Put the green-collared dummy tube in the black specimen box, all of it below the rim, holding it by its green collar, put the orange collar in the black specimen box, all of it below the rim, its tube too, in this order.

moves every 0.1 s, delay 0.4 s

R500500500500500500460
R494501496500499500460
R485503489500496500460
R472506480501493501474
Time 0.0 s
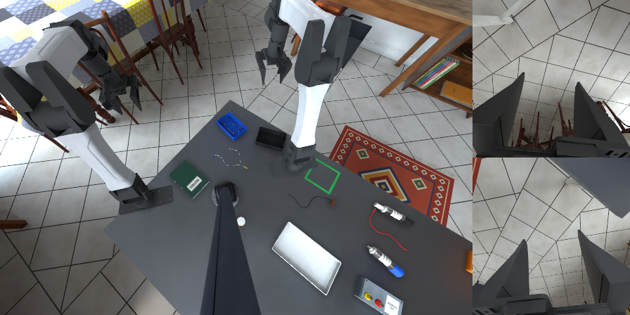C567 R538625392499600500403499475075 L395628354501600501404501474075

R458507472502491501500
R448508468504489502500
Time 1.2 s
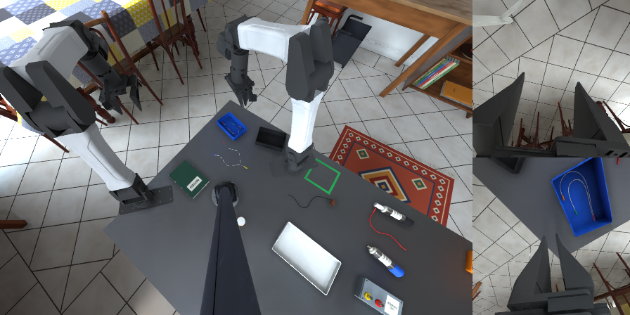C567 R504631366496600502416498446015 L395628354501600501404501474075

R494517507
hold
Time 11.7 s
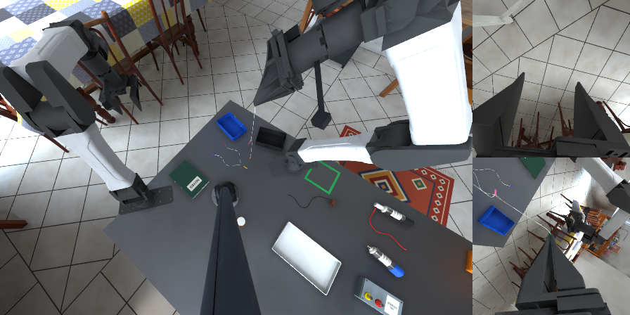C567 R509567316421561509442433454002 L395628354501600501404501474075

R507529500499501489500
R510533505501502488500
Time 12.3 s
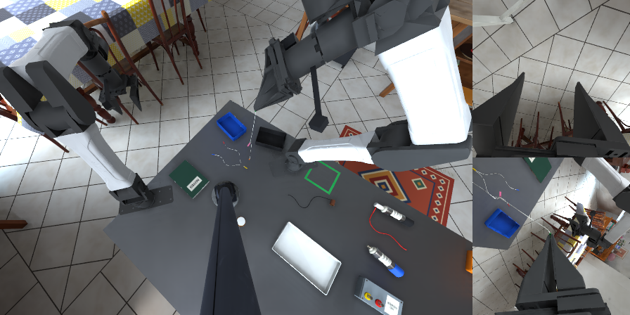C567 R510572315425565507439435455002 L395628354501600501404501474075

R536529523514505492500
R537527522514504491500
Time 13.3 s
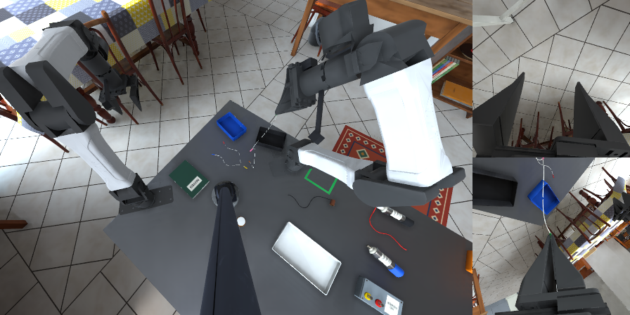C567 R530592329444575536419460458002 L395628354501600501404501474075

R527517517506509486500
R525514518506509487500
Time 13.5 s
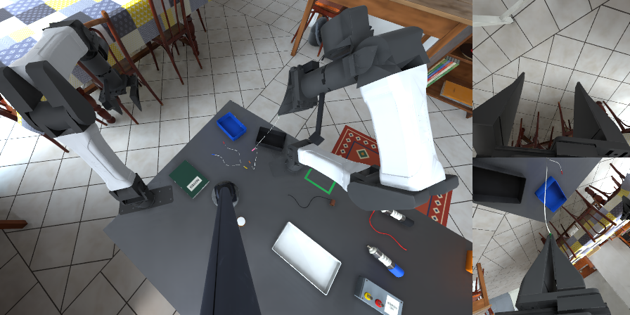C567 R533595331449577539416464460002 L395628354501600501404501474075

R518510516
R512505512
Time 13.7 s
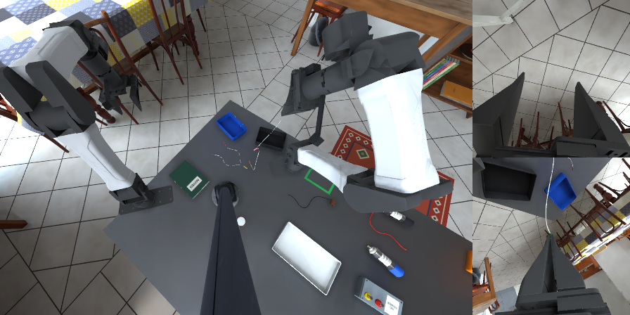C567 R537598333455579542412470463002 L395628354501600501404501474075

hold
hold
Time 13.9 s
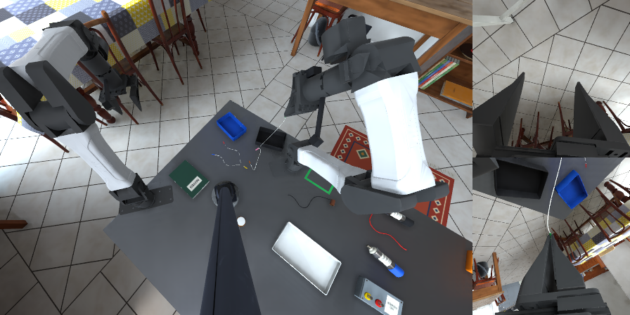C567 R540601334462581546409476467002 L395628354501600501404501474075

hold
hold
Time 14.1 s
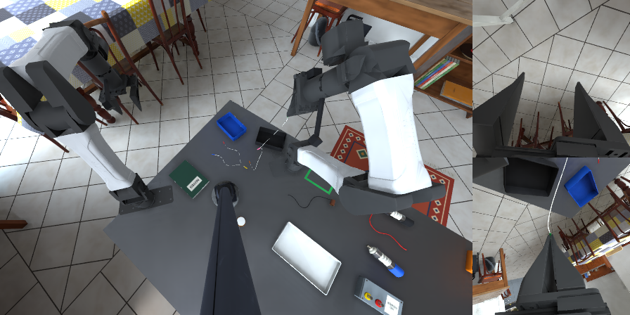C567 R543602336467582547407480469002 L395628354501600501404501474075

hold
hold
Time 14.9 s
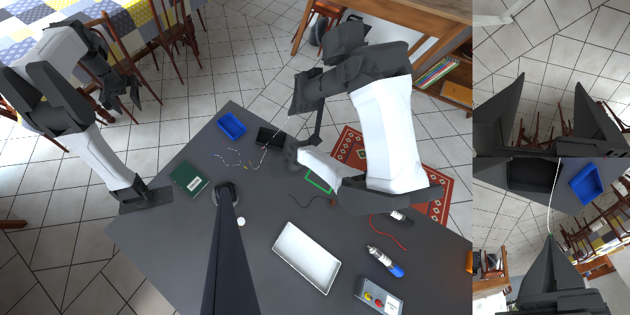C567 R544603337469581549406483470002 L395628354501600501404501474075

hold
hold
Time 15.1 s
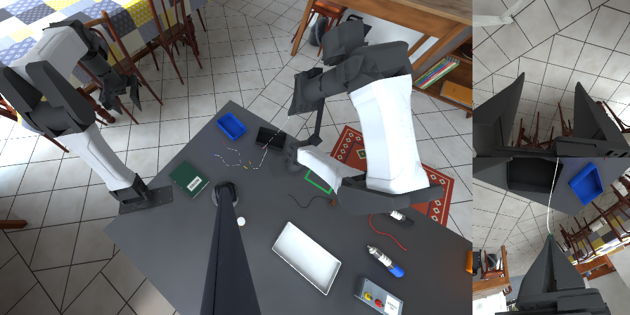C567 R544603337469581549406483470002 L395628354501600501404501474075

hold
hold
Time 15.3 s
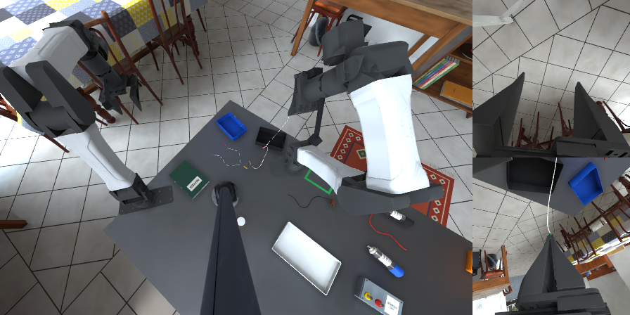C567 R544603337469581549406483470002 L395628354501600501404501474075

hold
hold
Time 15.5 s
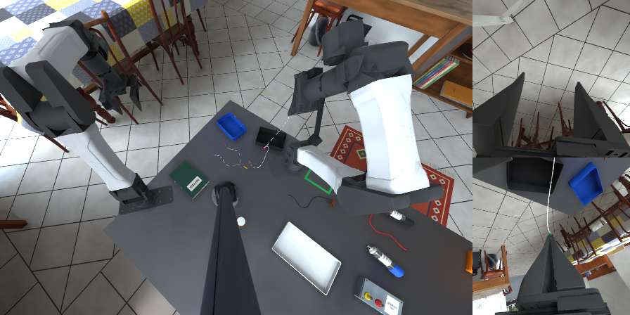C567 R544603337469581549406483470002 L395628354501600501404501474075

hold
hold
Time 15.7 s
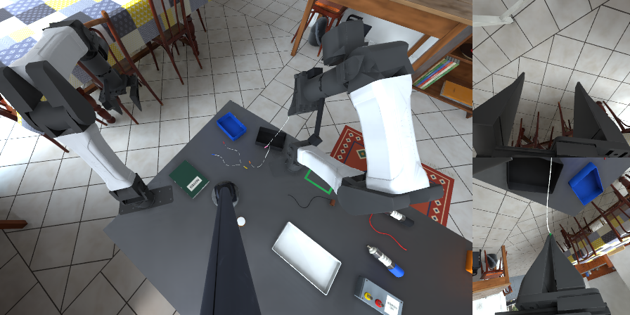C567 R544603337469581549406483470002 L395628354501600501404501474075

hold
hold
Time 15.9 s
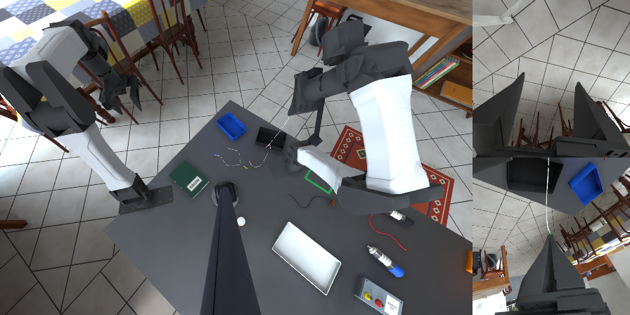C567 R544603337469581549406483470002 L395628354501600501404501474075

hold
hold
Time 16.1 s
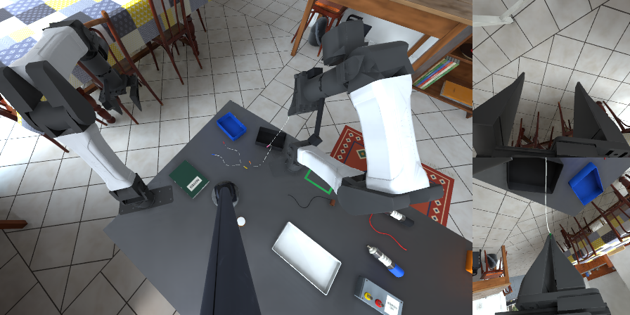C567 R544603337469581549406483470002 L395628354501600501404501474075

hold
hold
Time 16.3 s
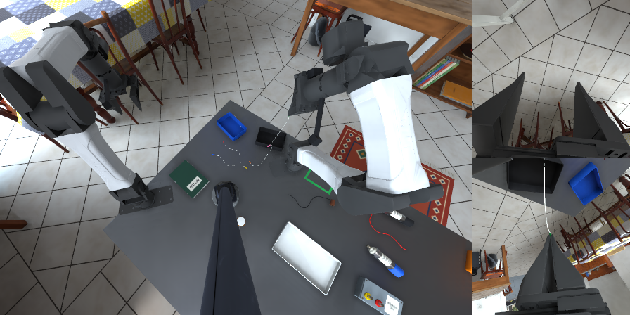C567 R544603337469581549406483470002 L395628354501600501404501474075

hold
hold
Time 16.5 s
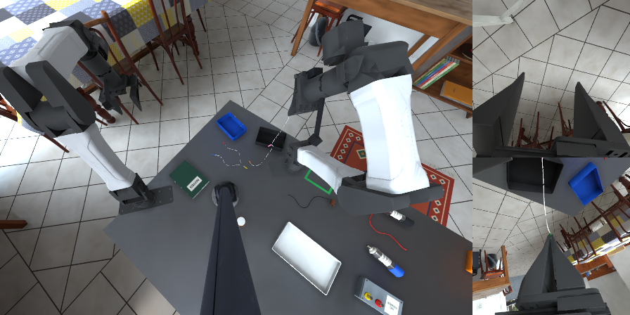C567 R544603337469581549406483470002 L395628354501600501404501474075

hold
hold
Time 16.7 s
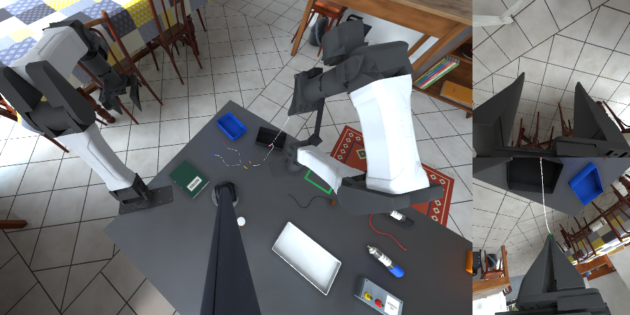C567 R544603337469581549406483470002 L395628354501600501404501474075

hold
hold
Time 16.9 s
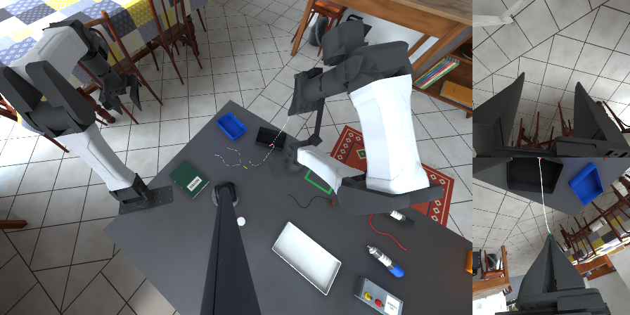C567 R544603337469581549406483470002 L395628354501600501404501474075

hold
hold
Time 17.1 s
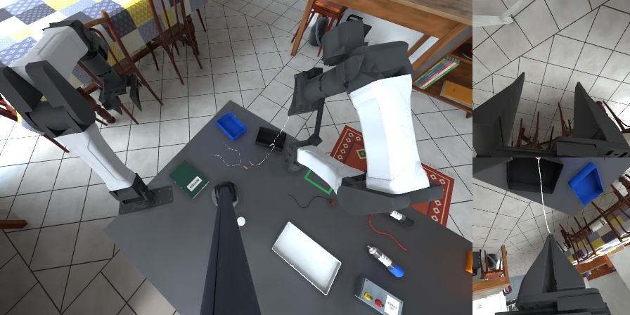C567 R544603337469581549406483470002 L395628354501600501404501474075

hold
hold
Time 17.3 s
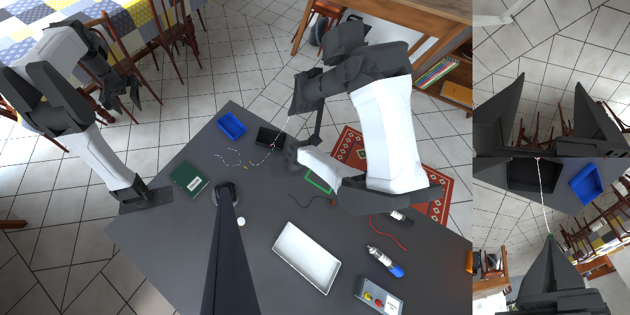C567 R544603337469581549406483470002 L395628354501600501404501474075

hold
hold
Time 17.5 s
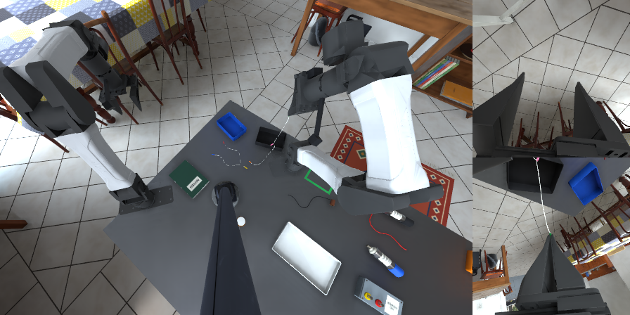C567 R544603337469581549406483470002 L395628354501600501404501474075

hold
hold
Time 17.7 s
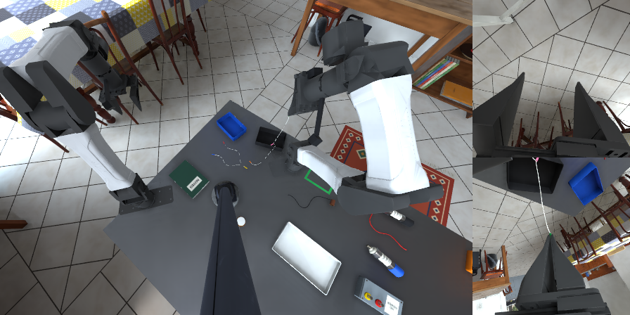C567 R544603337469581549406483470002 L395628354501600501404501474075

hold
hold
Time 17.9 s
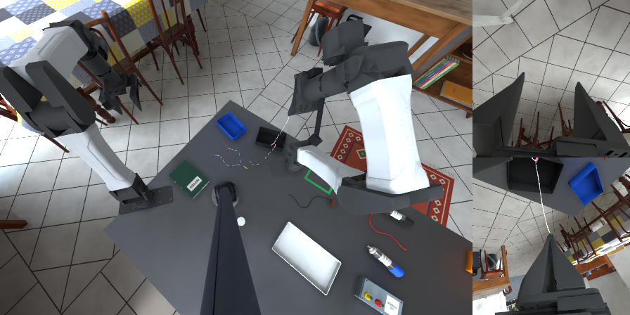C567 R544603337469581549406483470002 L395628354501600501404501474075

hold
hold
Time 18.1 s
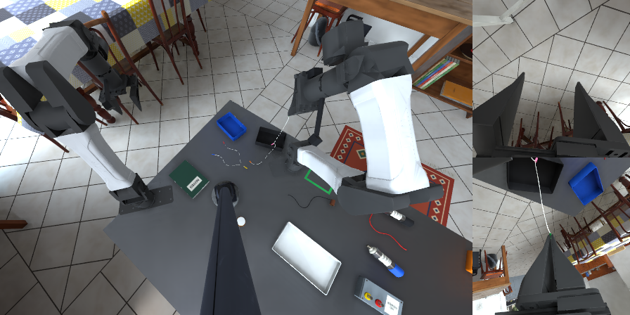C567 R544603337469581549406483470002 L395628354501600501404501474075

hold
hold
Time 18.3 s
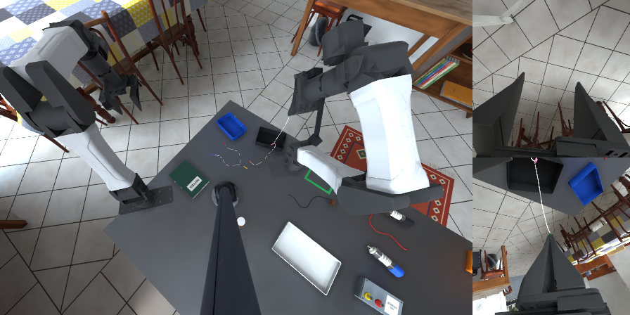C567 R544603337469581549406483470002 L395628354501600501404501474075

hold
hold
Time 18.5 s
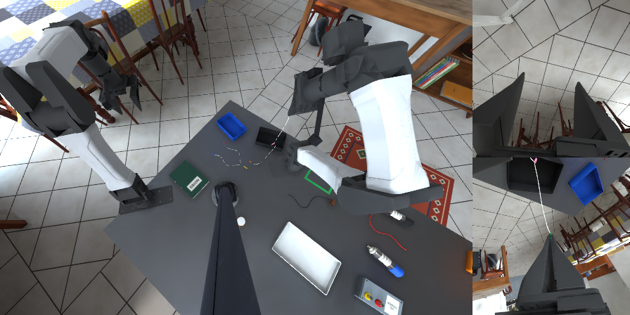C567 R544603337469581549406483470002 L395628354501600501404501474075

hold
hold
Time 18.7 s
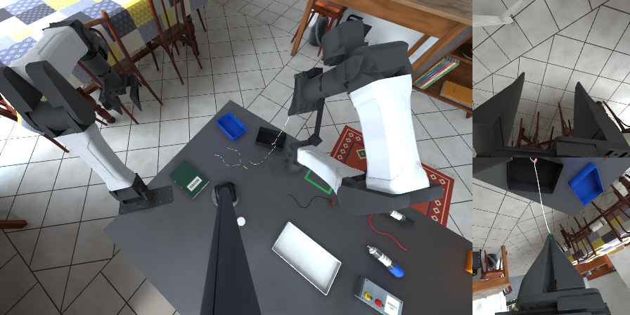C567 R544603337469581549406483470002 L395628354501600501404501474075

hold
hold
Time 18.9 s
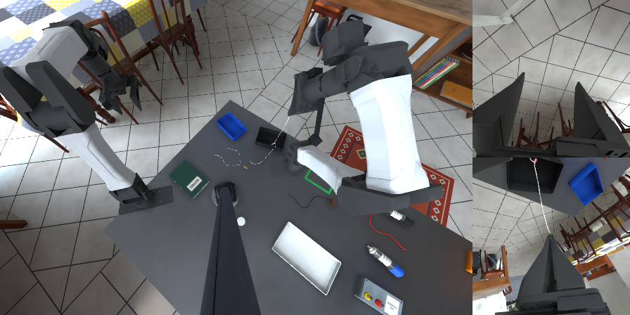C567 R544603337469581549406483470002 L395628354501600501404501474075

hold
hold
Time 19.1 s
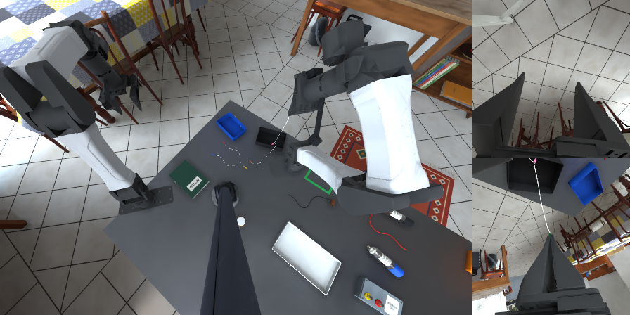C567 R544603337469581549406483470002 L395628354501600501404501474075

R507498505502505498500
R512497508502509498500
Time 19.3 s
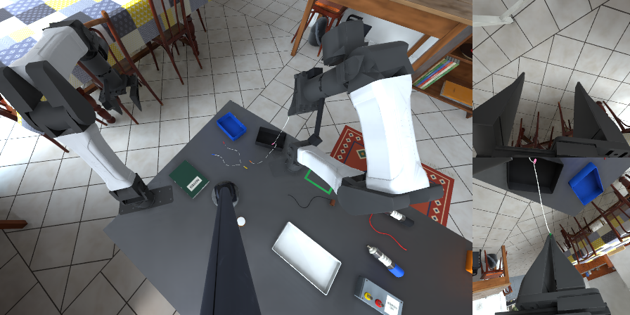C567 R544603337469581549406483470002 L395628354501600501404501474075

R518496510502514497500
R520498511500517497500
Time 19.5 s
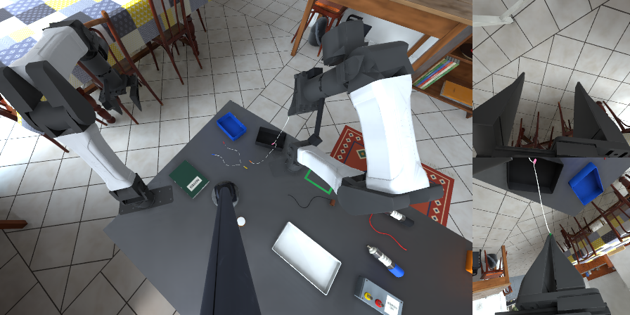C567 R544603337469581549406483470002 L395628354501600501404501474075

R515506508496516498500
R510515505492515499500
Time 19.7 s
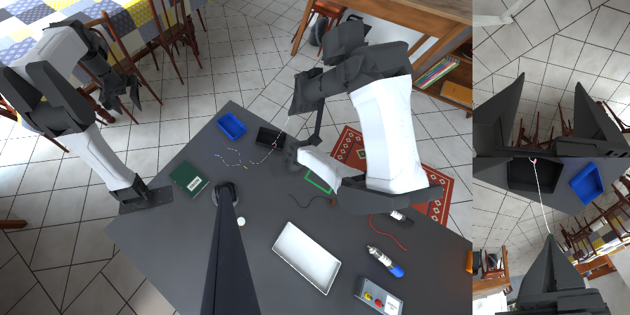C567 R544603337470581550406483471002 L395628354501600501404501474075

R504522502488513501500
R500525501486513502500
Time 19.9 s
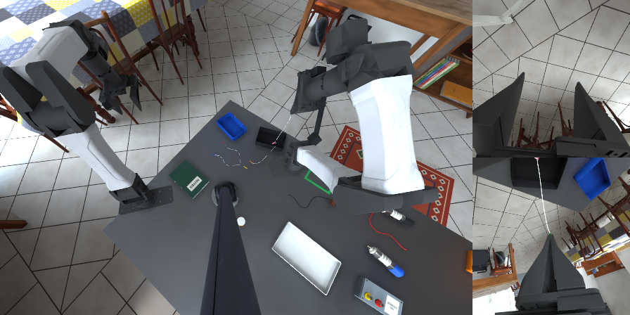C567 R547602339475581552404484478002 L395628354501600501404501474075

R495525501486514503500
R490523502485516504500
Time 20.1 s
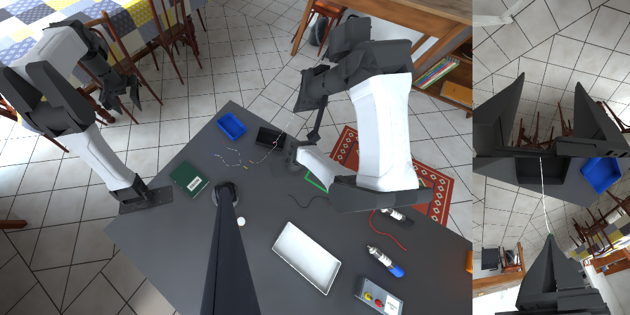C567 R549602340479582553402485484002 L395628354501600501404501474075

R478521503484523506500
R465518506481531508500
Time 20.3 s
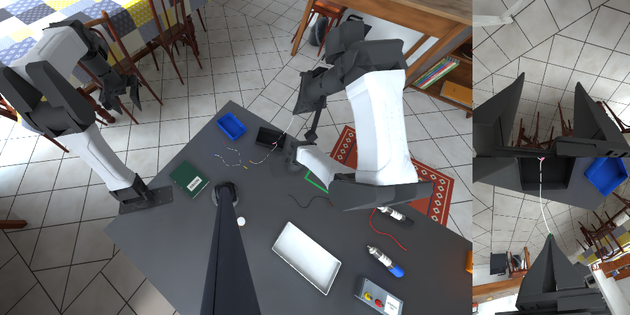C567 R550606340482586548402484492002 L395628354501600501404501474075

R454518508479539509500
R447520511478547509500
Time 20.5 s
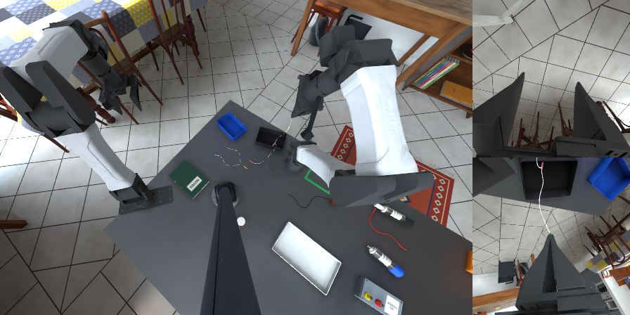C567 R549610339484590541402483498002 L395628354501600501404501474075

R445525513479551508500
R445530515482553506500
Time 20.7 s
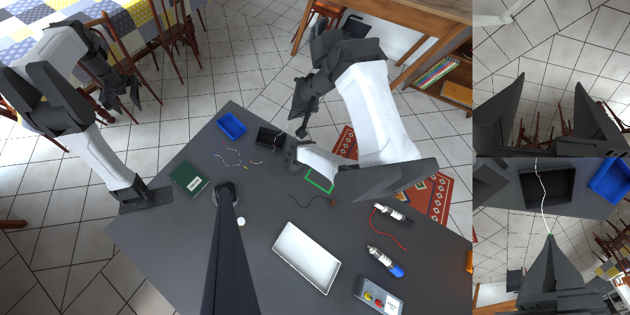C567 R547613339484592536402482503002 L395628354501600501404501474075

R447537516485552504500
R449542518489551502500
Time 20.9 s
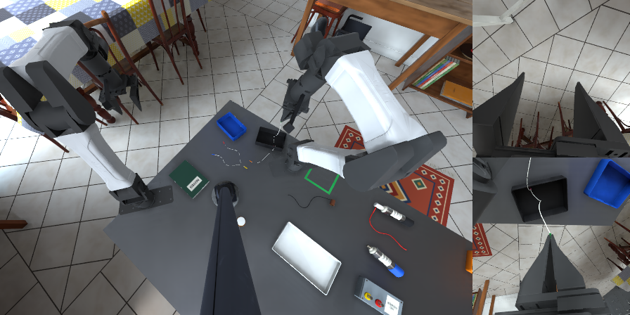C567 R539617339485596525404480521002 L395628354501600501404501474075

R452543520491551500500
R459541524494550500500
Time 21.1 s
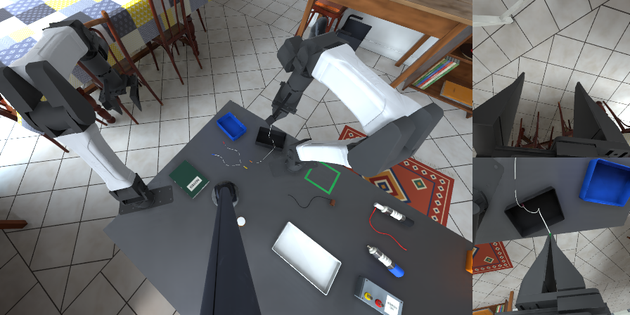C567 R531621340487598516411482542002 L395628354501600501404501474075

R480531530497547500500
R505520533500542501500
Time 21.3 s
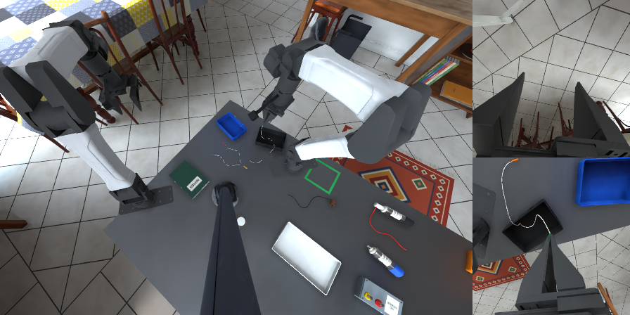C567 R524626340490599509422487561002 L395628354501600501404501474075

R527512525501532501500
R541509510502521501500
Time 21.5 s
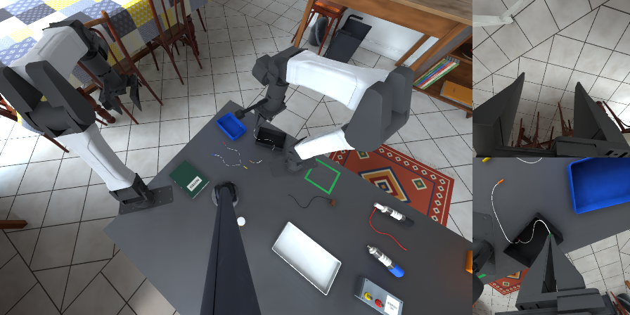C567 R518633341494600504436493576002 L395628354501600501404501474075

R545513496501517500500
R544519487499516498500
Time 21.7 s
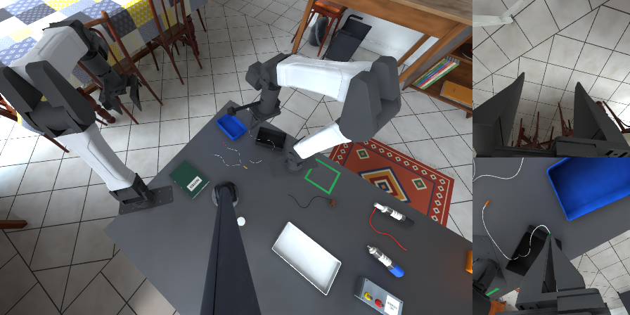C567 R515638344495600502453496588002 L395628354501600501404501474075

R539523482493514494500
R534524481487512490500
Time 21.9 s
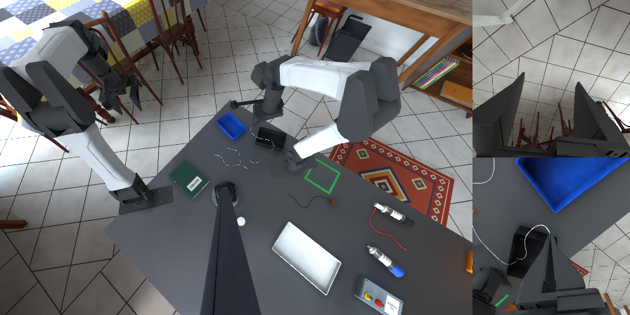C567 R519640349495600504470495595002 L395628354501600501404501474075

R531522481481511487500
R529519480479512485500
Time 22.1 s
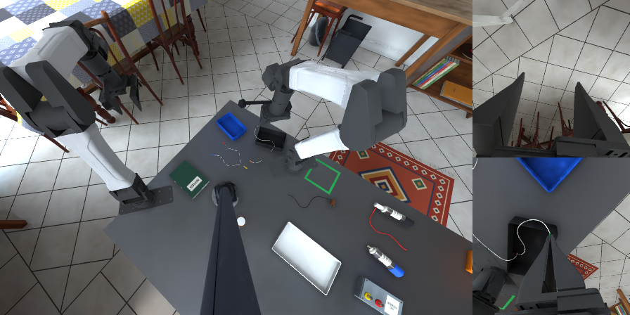C567 R526642348495600505479494598002 L395628354501600501404501474075

R525515483481515485500
R520509488487516488500
